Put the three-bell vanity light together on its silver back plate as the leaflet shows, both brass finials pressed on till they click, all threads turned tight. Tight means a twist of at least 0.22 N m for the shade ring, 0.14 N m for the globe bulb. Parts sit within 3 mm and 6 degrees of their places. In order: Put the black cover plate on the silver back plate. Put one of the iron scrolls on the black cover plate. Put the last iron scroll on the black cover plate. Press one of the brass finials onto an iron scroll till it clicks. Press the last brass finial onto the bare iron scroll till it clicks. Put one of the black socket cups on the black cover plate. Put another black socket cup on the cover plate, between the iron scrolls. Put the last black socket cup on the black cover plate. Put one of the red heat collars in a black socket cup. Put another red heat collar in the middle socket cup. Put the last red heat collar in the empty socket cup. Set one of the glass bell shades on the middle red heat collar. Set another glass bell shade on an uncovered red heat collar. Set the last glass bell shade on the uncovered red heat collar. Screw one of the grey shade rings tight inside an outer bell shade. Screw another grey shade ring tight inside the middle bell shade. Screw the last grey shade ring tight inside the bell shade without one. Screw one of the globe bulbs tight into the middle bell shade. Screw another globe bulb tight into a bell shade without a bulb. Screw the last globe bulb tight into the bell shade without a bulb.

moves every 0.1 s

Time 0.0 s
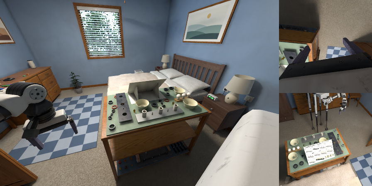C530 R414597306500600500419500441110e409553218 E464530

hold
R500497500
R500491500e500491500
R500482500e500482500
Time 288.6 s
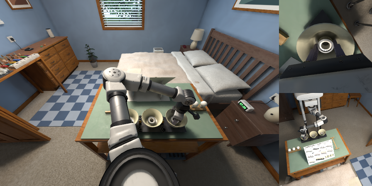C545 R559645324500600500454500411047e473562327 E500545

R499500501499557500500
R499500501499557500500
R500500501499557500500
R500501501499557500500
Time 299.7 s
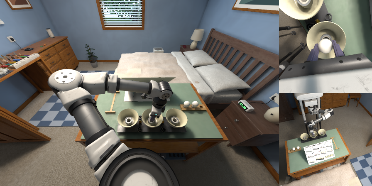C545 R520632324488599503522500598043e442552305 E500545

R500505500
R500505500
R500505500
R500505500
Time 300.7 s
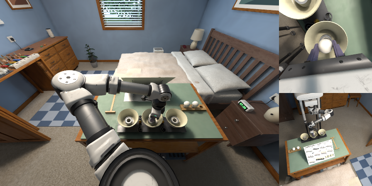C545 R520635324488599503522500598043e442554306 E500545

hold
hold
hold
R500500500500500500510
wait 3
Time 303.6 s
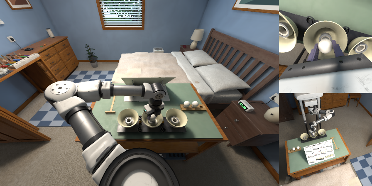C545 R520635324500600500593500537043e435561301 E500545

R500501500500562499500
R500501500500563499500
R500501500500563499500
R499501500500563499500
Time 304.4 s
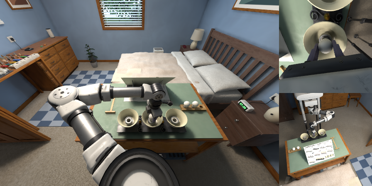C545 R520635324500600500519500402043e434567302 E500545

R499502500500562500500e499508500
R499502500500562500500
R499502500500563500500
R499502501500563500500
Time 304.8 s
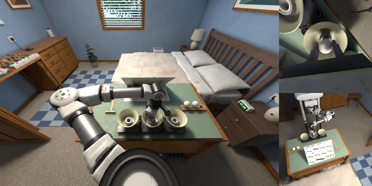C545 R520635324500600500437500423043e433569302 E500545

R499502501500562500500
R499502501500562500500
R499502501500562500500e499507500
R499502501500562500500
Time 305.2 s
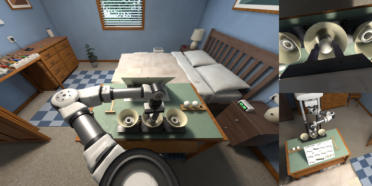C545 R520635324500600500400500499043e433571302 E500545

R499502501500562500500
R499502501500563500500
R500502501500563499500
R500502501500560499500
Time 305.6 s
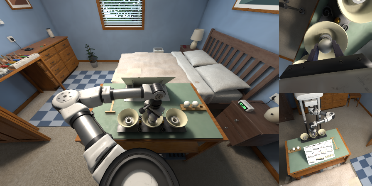C545 R520635324500600500427500569043e433572302 E500545

R500502501500540500500
R500502501500517500500
hold
hold
R500500500500500500500
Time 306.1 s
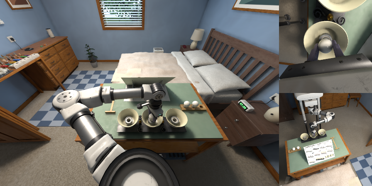C545 R520635324500600500457500590043e433573302 E500545

hold
hold
hold
R500500500500500500510
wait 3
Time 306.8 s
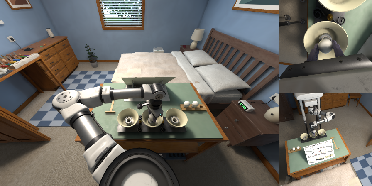C545 R520635324500600500457500590051e433573302 E500545

R500500500500499500500
R500501501500483500500
R500501501500461500500
R500501500500446500500
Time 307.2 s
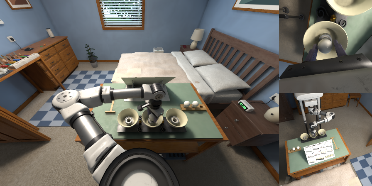C545 R520636324500600500436500577053e433572302 E500545

R500500500500441500500
R500500500500441500500
R500500500500441500500e500499500
R500501500500441500500
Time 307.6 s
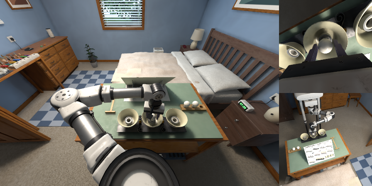C545 R520636324500600500400500505053e433571302 E500545

R500500500500441500500
R500500500500441500500
R500500500500442500500
R500500500500442500500
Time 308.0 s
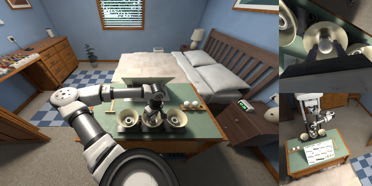C545 R520636324500600500429500430053e434569302 E500545

R500500500500441500500
R500500500500441500500e501498500
R500500500500441500500
R500500500500441500500
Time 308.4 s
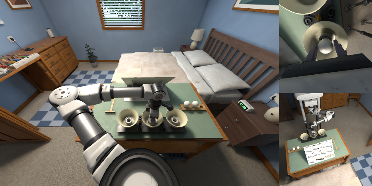C545 R520636324500600500503500400053e434567302 E500545

R500500500500441500500
R500500500500442500500
R500500500500442500500
R500500500500441500500e499496499
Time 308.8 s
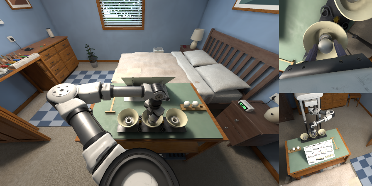C545 R520636324500600500576500434053e434564302 E500545

R500500500500441500500
R500500500500441500500
R500500500500442500500
R500500500500458500500
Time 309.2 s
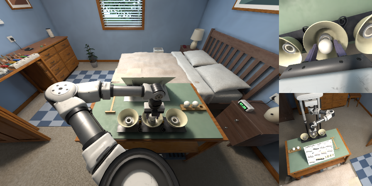C545 R520636324500600500599500511053e435562301 E500545

R500500500500480500500
hold
hold
R500500500500500500493
hold
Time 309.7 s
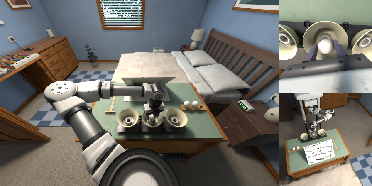C545 R520636324500600500596500529053e435561301 E500545

hold
hold
R500500500500500500493
hold
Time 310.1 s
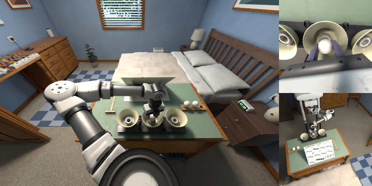C545 R520636324500600500596500529044e435561301 E500545

R500500500500501500500
R500500500500517500500
R500500500500539500493
R500500500500554500504e498510501
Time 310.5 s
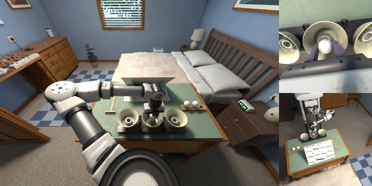C545 R520636324500600500600500505043e435562301 E500545

R500500500500558500500
R499500500500559500500
R499500500500559500500
R499500500500559500500
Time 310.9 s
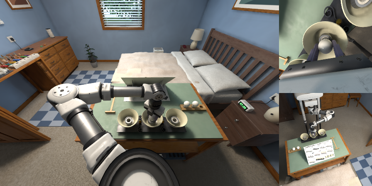C545 R520636324500600500571500430043e434565302 E500545

R499500500500559500500
R499500500500559500500
R499500500500559500500
R499500500500559499500
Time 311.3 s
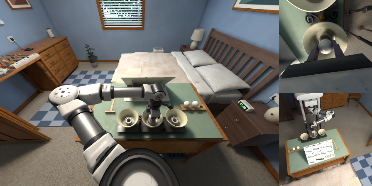C545 R520636324500600500496500400043e434567302 E500545

R499500500500559499500e497507498
R499500501500558500500
R499500501500558500500
R499500501501559500500
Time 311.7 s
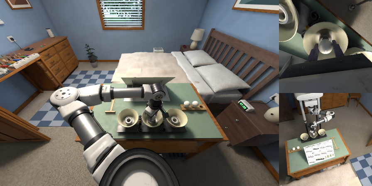C545 R520636324500600500424500435043e434569302 E500545

R499500501501559500500
R499500501500559500500e499506500
R499500501500559499500
R499500501500559499500
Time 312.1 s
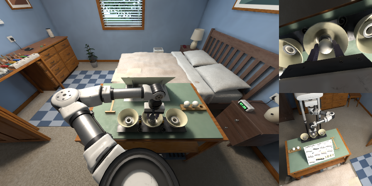C545 R520636324500600500401500512044e433571302 E500545

R500500501500559499500
R500500501500559499500
R500500501500558499500
R500500501500542499500
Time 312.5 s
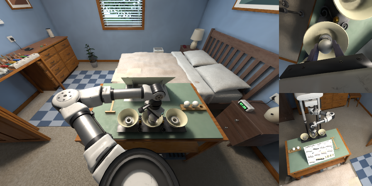C545 R520636324500600500442500581043e433572302 E500545

R500500501500520499500
hold
hold
R500499501500500500510
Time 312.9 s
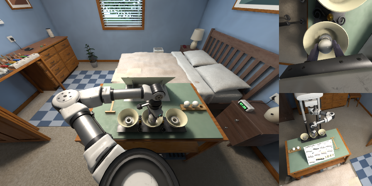C545 R520636324500600500457500590043e433572302 E500545

R500499501500500500509
hold
hold
R500500500
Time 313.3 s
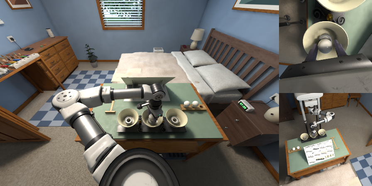C545 R520636324500600500457500591052e433572302 E500545

hold
R500500499500499499500
R500500500500483500500
R500500500500461500500
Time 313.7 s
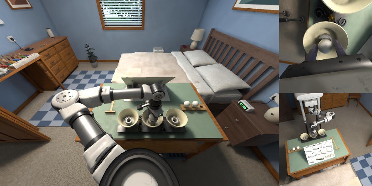C545 R520636324500600500444500583053e433572302 E500545

R500500500500446500500e500501500
R500500500500442500500
R500500500500442500500
R500500500500442500500
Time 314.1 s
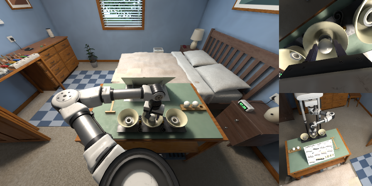C545 R520636324500600500401500517053e433572302 E500545

R500500500499441500500
R500500500499441500500
R500500500500442500500
R500500500500442500500
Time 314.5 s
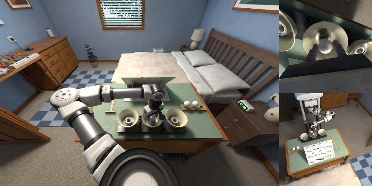C545 R520636324500600500421500439053e433570302 E500545

R500500500500441500500e501499500
R500500501500441500500
R500500500500442500500
R500500500500442500500
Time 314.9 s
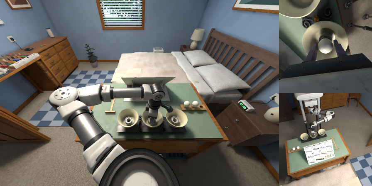C545 R520636324500600500491500400053e434568302 E500545

R500500500500442500500
R500500500500441500500
R500500500500441500500
R500500500500441500500e501497500
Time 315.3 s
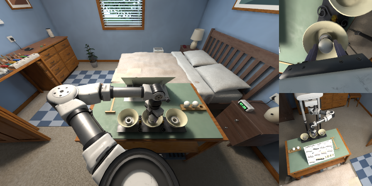C545 R520636324500600500567500426053e434565301 E500545

R500500500500442500500
R500500500500442500500
R500500500500442500500
R500499500500442500500
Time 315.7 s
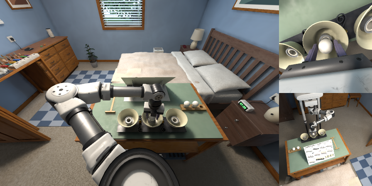C545 R520636324500600500600500498053e434564301 E500545

R500499500500458500500
R500500500500480500500
hold
hold
R501500500500500500493
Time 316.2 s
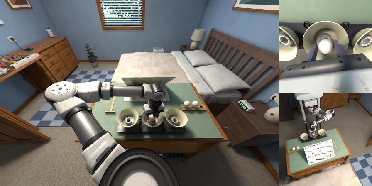C545 R520636324500600500597500526052e434562301 E500545

hold
R500500500
hold
R500500500500500500493
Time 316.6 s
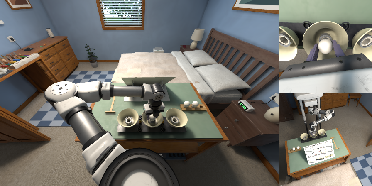C545 R520636324500600500597500526045e435562301 E500545

hold
R500500500500501500500
R500500500500517500500
R500500500500539500493e500507501
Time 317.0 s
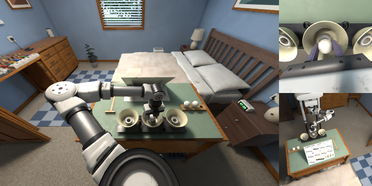C545 R520636324500600500598500518043e435562301 E500545

R500500500500553500504
R499500500500558500500
R499500500500559500500
R499500500500559500500
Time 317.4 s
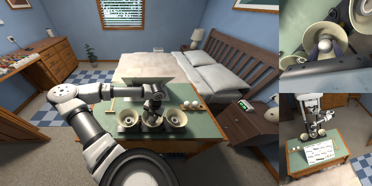C545 R520636324500600500583500444043e434565302 E500545

R499500500500558500500
R499500500500558500500
R499500500500558500500e499507500
R499500500500559500500
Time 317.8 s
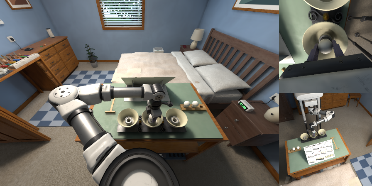C545 R520636324500600500515500401043e434567302 E500545

R499500500500559500500
R499500500500559500500
R499500501500558500500
R499500501500558500500
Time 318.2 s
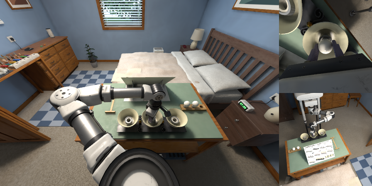C545 R520636324500600500446500416043e434569302 E500545

R499500501500558500500
R499500501500559500500
R499500501500559500500
R499500501500559499500
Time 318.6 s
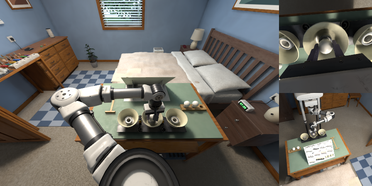C545 R520637324500600500400500493043e434570302 E500545

R499500501500558499500e499508499
R500500501500558500500
R500500501500558499500
R500500501500558499500
